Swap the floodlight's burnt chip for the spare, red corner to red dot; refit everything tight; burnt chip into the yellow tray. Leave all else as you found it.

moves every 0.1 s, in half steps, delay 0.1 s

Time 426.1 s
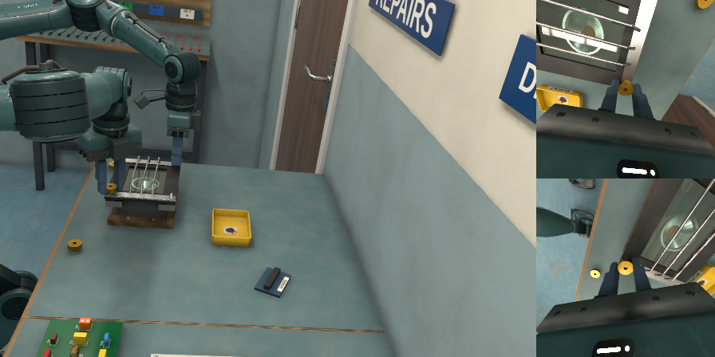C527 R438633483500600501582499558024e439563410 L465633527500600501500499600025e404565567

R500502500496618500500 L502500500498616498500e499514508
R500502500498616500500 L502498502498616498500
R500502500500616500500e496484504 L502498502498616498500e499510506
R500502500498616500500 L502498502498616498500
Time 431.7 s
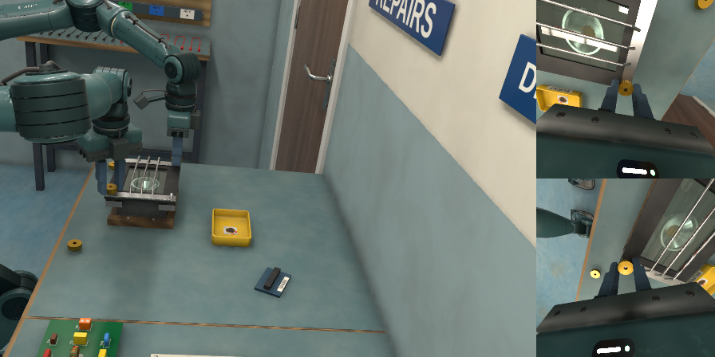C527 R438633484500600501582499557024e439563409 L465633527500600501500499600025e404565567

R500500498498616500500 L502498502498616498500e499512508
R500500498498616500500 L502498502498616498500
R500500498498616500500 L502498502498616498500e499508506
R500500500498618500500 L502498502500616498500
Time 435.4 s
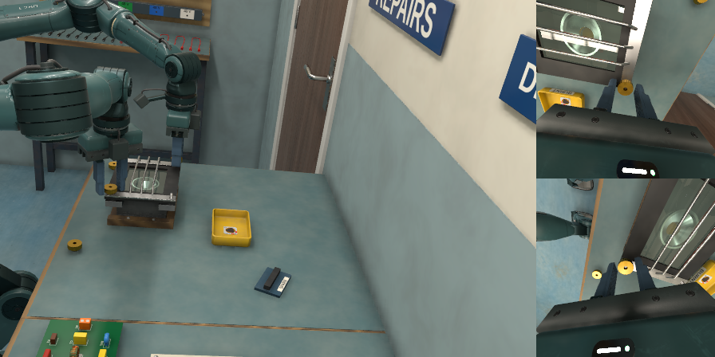C527 R438633483500600500562500578032e439564410 L465633527500600500472500596033e404564567

R500500500500384500500 L500500500500384502500
R500502500500384500500e502506500 L498500500500384502500e499484492
R500500500500384500500 L500500500500384500500
R500500500502384500500 L500500498500384500500e499480488
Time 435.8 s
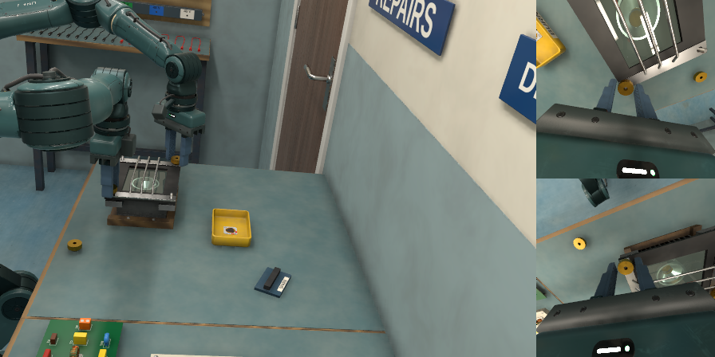C527 R438634483500600500490500600032e440565409 L465633527500600500413500549033e404562565

R500500500500384502500 L500502500500384502500
R500500500500392502485 L500500500500392502485
R500500502500432500500 L500500500500434502500
R500500500500476500500 L498500500500476500500
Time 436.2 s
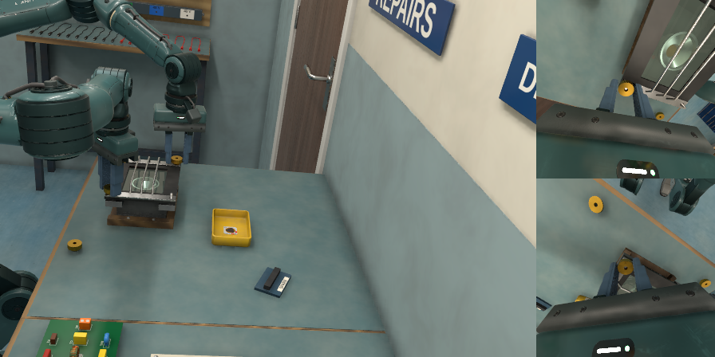C527 R438633483500600500421500562025e440568409 L465633527500600500404500471026e403558563

Re498490502 L500500500500496500500
R500500500500508500500 L500500500500508500500e500496496
R500500500500550500500 L500500500500550500500e500500500
R500500500500594498490 L500500500500594500490
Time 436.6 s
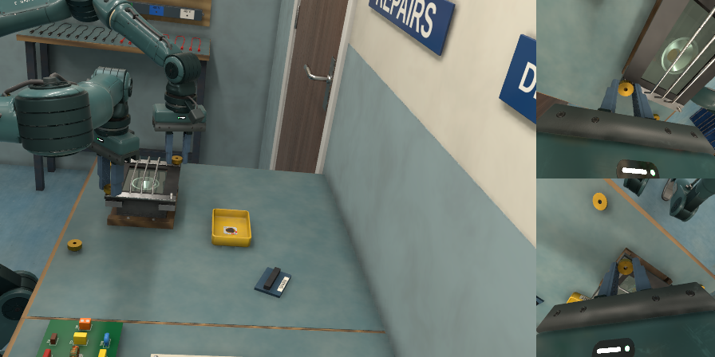C527 R438633483500600500423500564024e440567409 L465633527500600500404500474025e403558563

R500500500500612498500 L500500500500612498500
R500500500498616500500 L500500500500616498500e499516512
R500500500498616500500 L500500500498616498500
R500500500498616498500 L500498500498616498500e499512510
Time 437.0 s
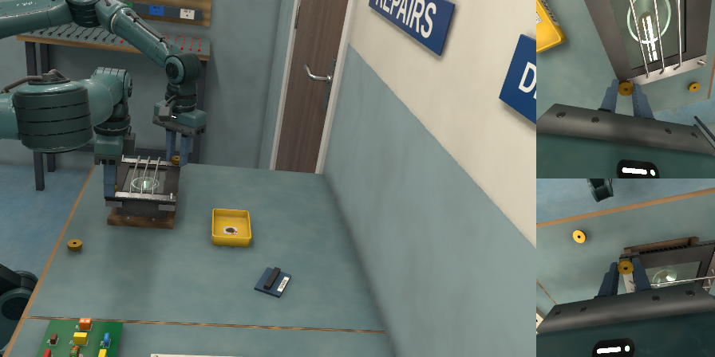C527 R438633483500600501496499600024e440566409 L465633527499600501416499555025e404561565

R500500500498616498500e498486504 L500498500498616496500
R500500500498616500500 L500498500498616496500
R500500500498616500500e497482508 L500498500498616498500
R500500500496616500500 L500498500498616498500
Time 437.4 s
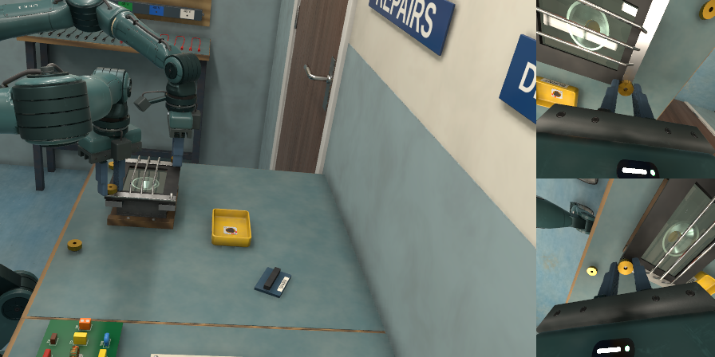C527 R438633484500600501575499566024e439564409 L465633527500600501489499599025e404564567

R500500498498616500500 L500498500498616498500e501510506
R500500498498616500500 L500498502498616498500
R500500498498618500500 L500498502498616498500
R500500500498618500500e497484506 L500498502500616498500e500510504
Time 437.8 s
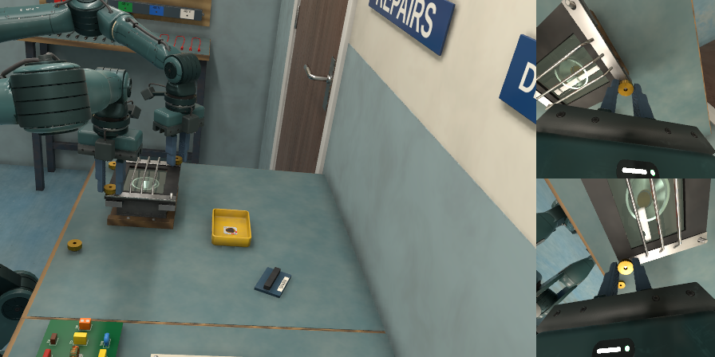C527 R438634484500600500596500473024e439560411 L465633527500600500578500563025e404568569

R500500498498616500500 L500498502500616498500
R500500498498616500500 L502498502500616498500e500506502
R500500498498616500500 L502498502500616498500
R500500498498616500500e495480508 L502498502500616496500
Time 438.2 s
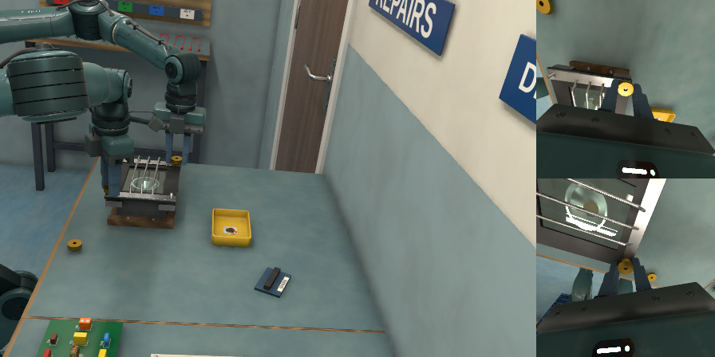C527 R438634483500600501540500408024e438557411 L465633527499600500598501480025e404571569

R500500500498616500500 L502498502500616496500
R500500500498616500500 L502498502500616496500e498504504
R500500500498616500500 L502498502500616496500
R500500500496616500500e493476513 L502498502498616496500
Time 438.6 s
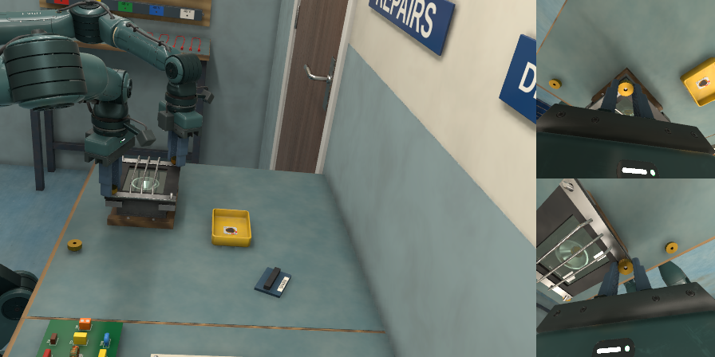C527 R438634483500600501455501411024e436553413 L465633527499600501547501412025e404572569

R500500500496618500500 L502498502498618496500
R500500500498608500510 L502496502498608496510e498500504
R500500500498568502507 L502496502498566498508
L502498500498524498500
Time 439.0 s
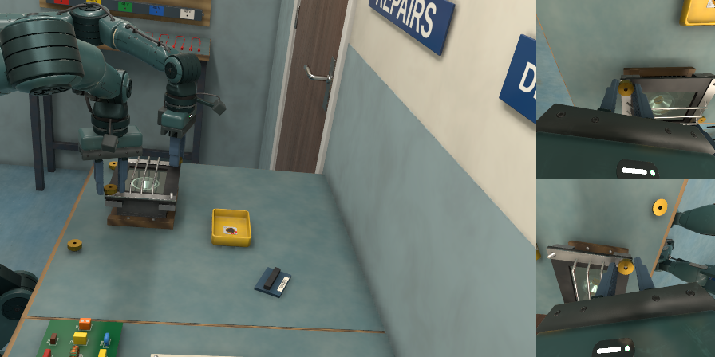C527 R438634483500600501408501461032e435549415 L465633527500600501479501402030e404574570

L500502498
R498500498500492500500 L500500498500492500500
R498500500500450500500 L500500500500450500500
R500500500500406500500 L500500500500406502500
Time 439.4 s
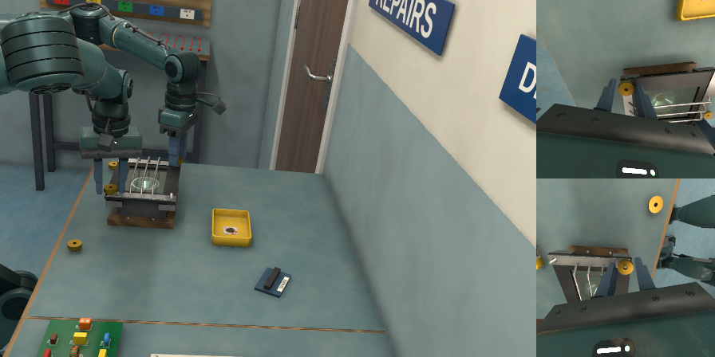C527 R438634483500600500409500458031e435549415 L465633527500600500482500402033e404573570

R502500500502388500500e507516491 L500502500500388502500e498492496
R500500500502384500500 L500500498500384502500
R500500500502384500500 L500498498500384502500e500488496
R500502500500384500500 L500502500500384502500
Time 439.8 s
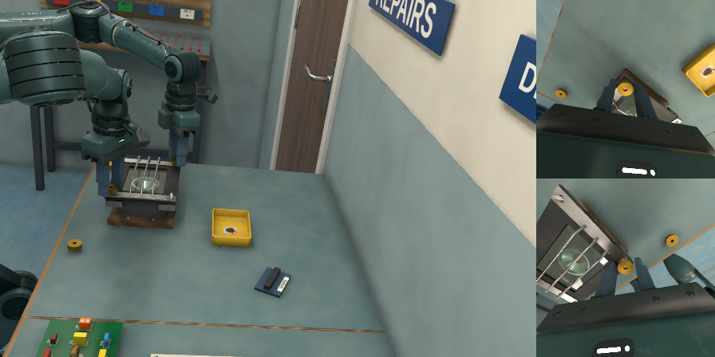C527 R438634483500600500471500404031e436552413 L465633527500600500561500421033e404572570

R500500500500384500500 L500500500500384502500
R500500500500384502500e504514496 L498500500500384502500e500488498
R500500500500384502500 L500500500500384502500
R500500500502384500500 L500500500500384502500e500488496
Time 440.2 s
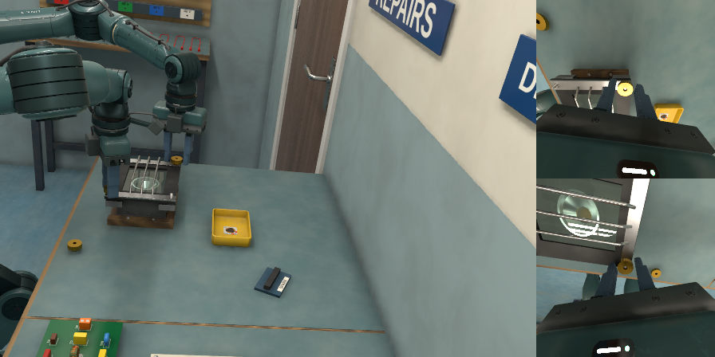C527 R438634483500600500556500417031e438557412 L465633527500600500600500497033e404570569

R500500500502384500500 L500500500500384502500
R500500500502384500500 L500500500500384502500e500488496
R500500500500384502500 L500502500500384502500
R500500500500384502500e502510500 L500500500500384502500e500486496
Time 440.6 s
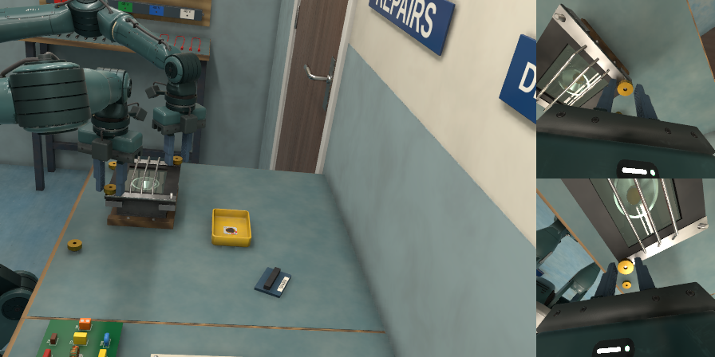C527 R438634483500600500599500490031e439560410 L465633527500600500565500576033e404568568

R500500500502384500500 L500500500500384502500
R500500500502384500500 L500498500500384502500
R500500500500384500500 L500500500500384502500e497484494
R500500500500384500500 L500500500500384502500
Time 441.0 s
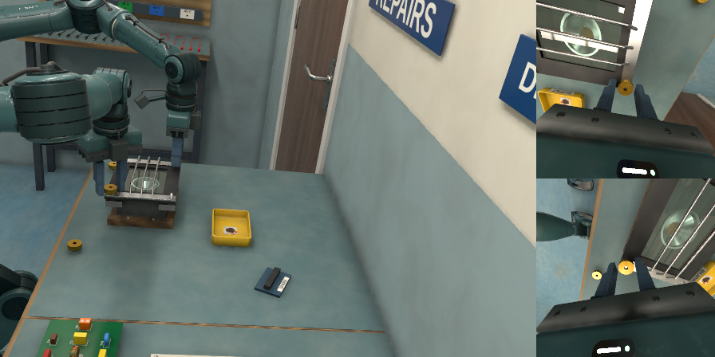C527 R438634483500600500571500571031e439563410 L465633527500600500483500598033e404566567

R500500500500384502500e502508498 L498500500500384502500
R500500500500384502500 L500502500500384502500e499482490
R500500502502384500500 L500500500502384502500
R500500500502392500485 L500500500502392502484
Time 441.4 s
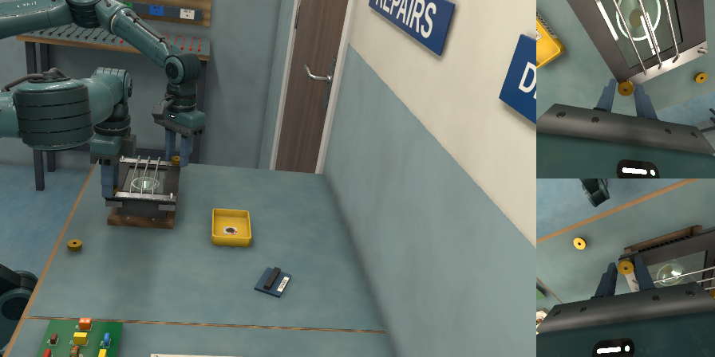C527 R438634483500600500490500599031e440566410 L465633527500600500413500549033e404562565

R500500500500432500500 L500500498500432500500
R500500500 L500500500
R500500500500496500500
hold
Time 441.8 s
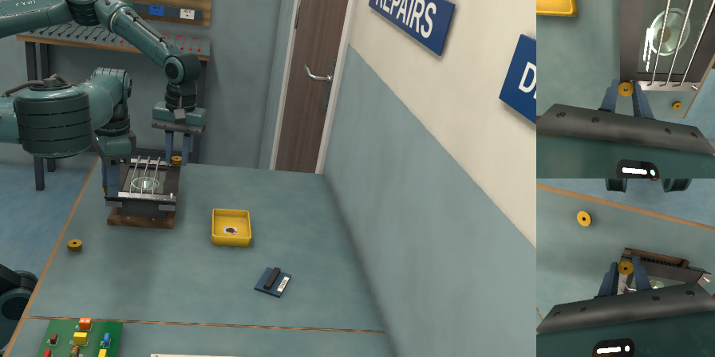C527 R438634483500600500451500587025e440568409 L465633527500600500401500510025e404560564

hold
R500500500500550500500e498488502 L500500500500550498500e500502502
R500500500498600500500 L500500500500598498500
R500500500498616500500 L500498500498614498500
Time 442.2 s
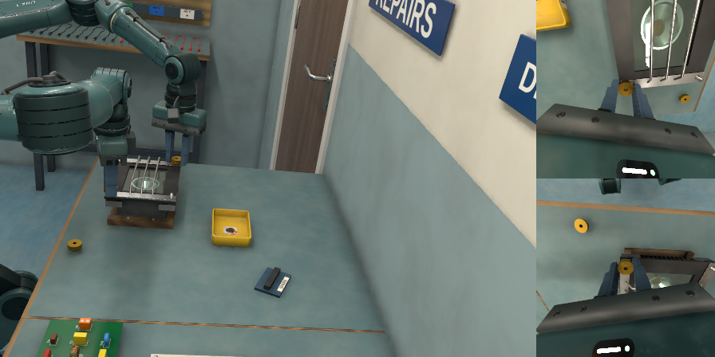C527 R438634483500600500475500597024e440567409 L465633527500600501407500536025e404560565

R500500500498616500500 L500498500498614498500e501514510
R500500500498616500500 L500498500498616498500
R500500500498616500500e499484506 L500498500498616498500e499512508
R500500498498616500500 L500498500498616498500
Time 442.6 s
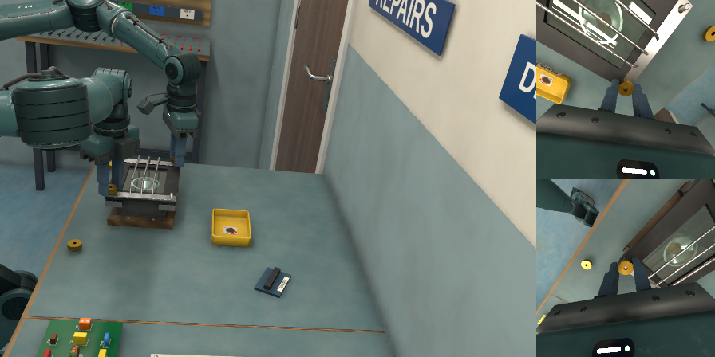C527 R438634484500600501567499574024e439564409 L465633527499600501478499598025e404565567

R500500498496616500500 L500498500498616498500e499512508
R500500498496616500500 L500498500498616498500
R500500498498616500500e497482506 L500498502498616498500e499510508
R500500498498616500500 L500498502498616498500
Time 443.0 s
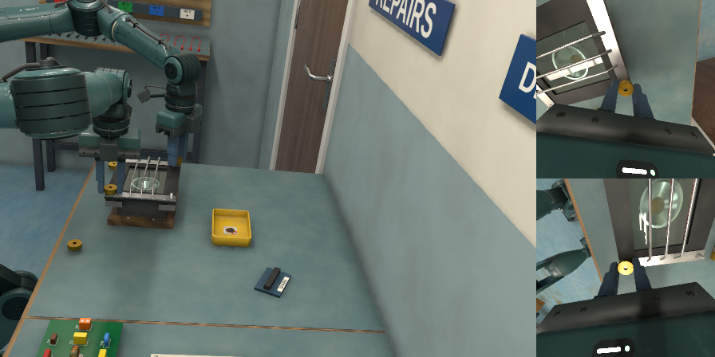C527 R438634484500600501600500506024e439562410 L465633527500600501553500585025e404567568

R500500498498616500500 L500498502500616498500
R500500498498616500500 L500498502500616498500e500508504
R498500498498618500500 L502498502500616498500
R498500498498618500500e495480508 L502498502500618498500
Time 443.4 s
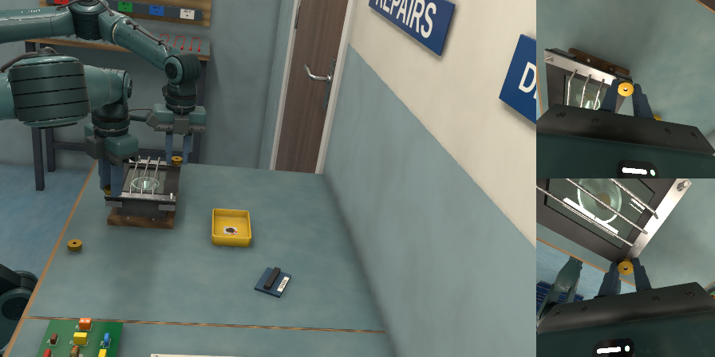C527 R438634484500600501560500420024e438558411 L465634527499600500600501503025e404570569

R498500498498618500500 L502498502500618496500
R498500498498616500500 L502498502500616496500e498504504
R500500500498614500500 L502498502500614496500
R502500500498602500500e495482508 L502498502500602496500
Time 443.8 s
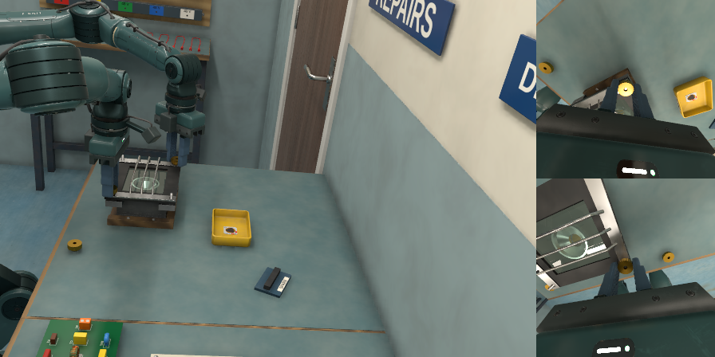C527 R438634484500600500487500401024e437555412 L465634527499600500574501433025e404572569

R502500498498588500490 L498498500500588498500
R500500498498582500500 L498498500500582500500e500502500
R500500498498580500500 L498498500500582500500
R500500498498582500500 L498498502500580498500
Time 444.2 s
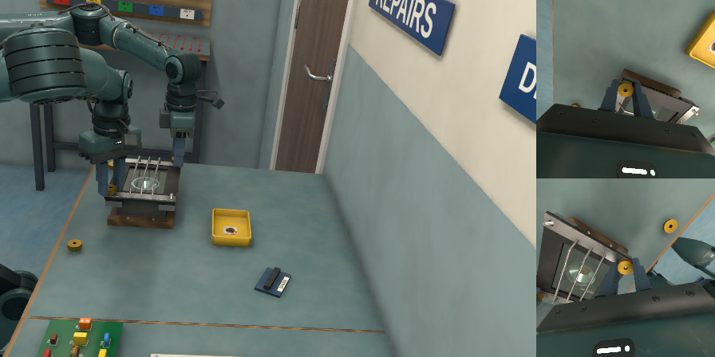C527 R438634484500600500430500429024e436552413 L465634527500600500517500402026e404573570

R500500500498578500500e493480511 L498498502500574498500e498500502
R498500500498548500500 L498498502502546500500
L498498502502518500500
R500500500500504500500 L500498502500506500500
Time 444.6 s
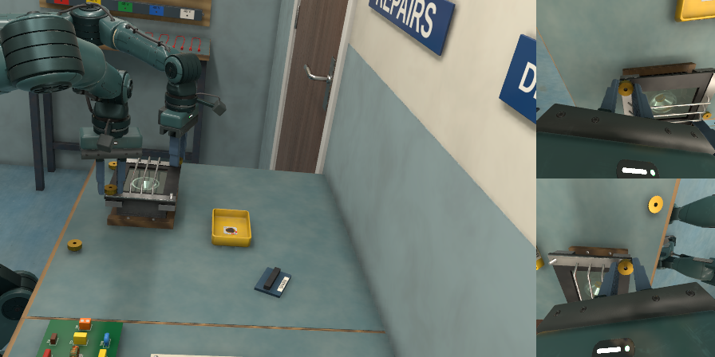C527 R438634483500600500406500465024e435548415 L465633527500600500476500403025e404574570

L500498502500504500490
hold
R500500500500500500512 L500498502500502500512
hold
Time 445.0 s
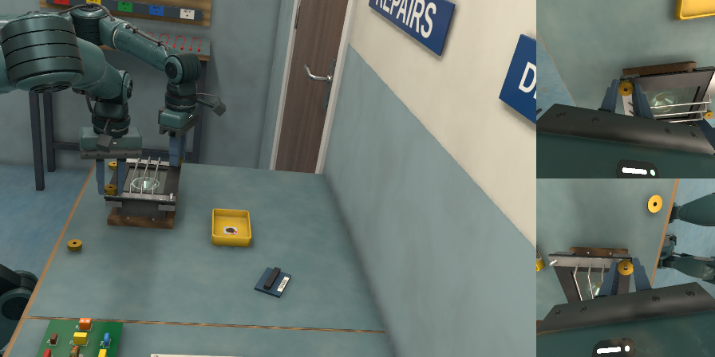C527 R438634483500600500406500465025e435548415 L465633527500600500475500403025e404574570

hold
hold
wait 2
R500474500 L500478500
R500450500500496500500 L498456500500498500500
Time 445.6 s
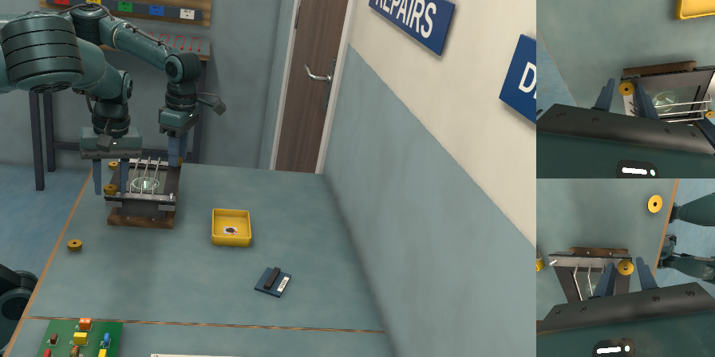C527 R438633483500600500406500465036e434548415 L465633527500600500474500403037e404573570

R498444496500482500500 L492448505500486500500
R495452490500462500500 L485456507500472500500
R492476481500432500500 L475472514500448500500e482474526
R490498475500406500500 L464490519500426502500e477478534
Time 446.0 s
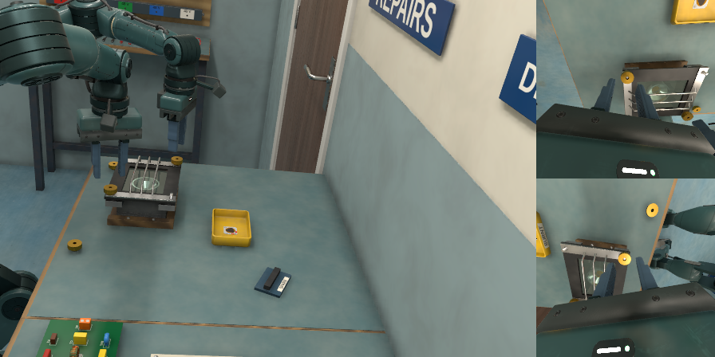C527 R438623482500600500412500452036e432545411 L463623528500600500485500401037e403569572

R490510473500398502500 L458502522500414502500e473486540
R490510473500396502500 L454506522500408502500e470488543
R488510473502394500500 L452510524500404502500e469490541
R488512473502394500500 L452512524500404502500e469492539
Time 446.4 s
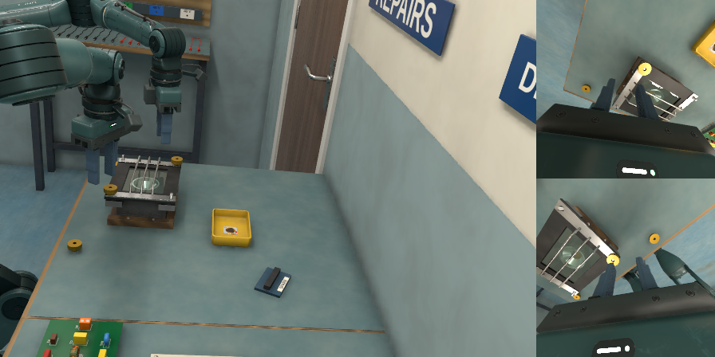C527 R435624477500600500468500405036e433550404 L454623532500600500546500411037e397565580

R490514473500396500500 L454514524500404502500e469492537
R490518473500396500500 L452520524500404502500e469494535
R488526473500396502500 L452530522500404502500e469498533
R488536473500394502500 L452536522500404502500e471502531
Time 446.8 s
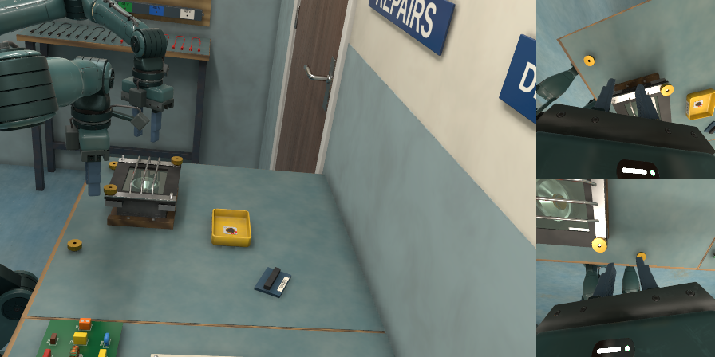C527 R433628470500600500555500416036e432557396 L442627538500600500596500473037e388563590

R490542473502394500500 L454544524498406502500e471506531
R490544473502396500500 L454550524498406502500e470506529
R488546473500396500500 L454550522500408502500
R488544473500398500500e494524480 L456544520500412502500
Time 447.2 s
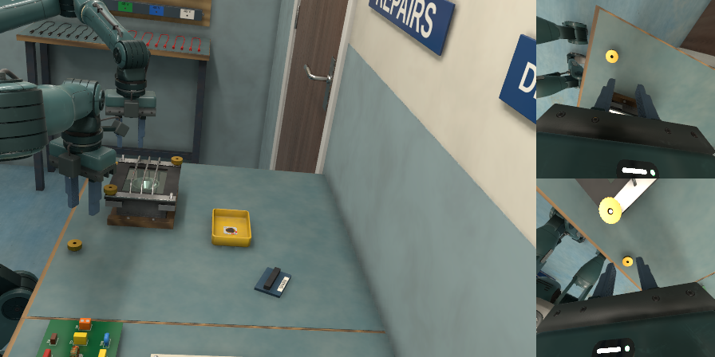C527 R430636464500600500596500471036e432563391 L433636543500600500594500535037e383564595

R490536477500416500500 L463536517500428500500
R492526483500438502500 L473528512500448500500
R497514492500466502500 L487516507500472502500
R500504498 L496504502500490502500
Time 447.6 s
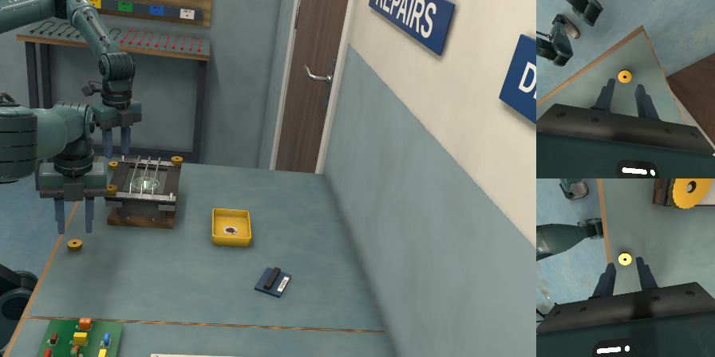C527 R428644459500600500594500534036e431568388 L425644547501600500562499579037e378567600

hold
hold
R500500500500500500500
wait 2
R498512500 L498512498
